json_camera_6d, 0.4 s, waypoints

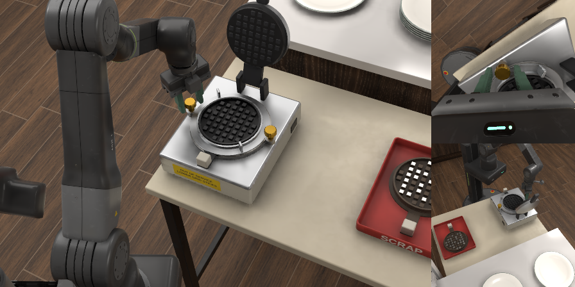R -62 -101 1575, 9 62 78, 83 -48 28, 42. Base. Camera 2047, -9 -62 -78
{"arm": {"position": [-0.062, -0.101, 1.575], "rotation": [-0.553, -0.622, 0.555, 0.828, -0.484, 0.282], "gripper": 0.042}, "base": [0.000, 0.000, 0.000]}

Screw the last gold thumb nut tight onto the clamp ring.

{"arm": {"position": [-0.062, -0.100, 1.575], "rotation": [-0.991, -0.018, 0.131, 0.095, -0.787, 0.610], "gripper": 0.042}, "base": [0.000, 0.000, 0.000]}
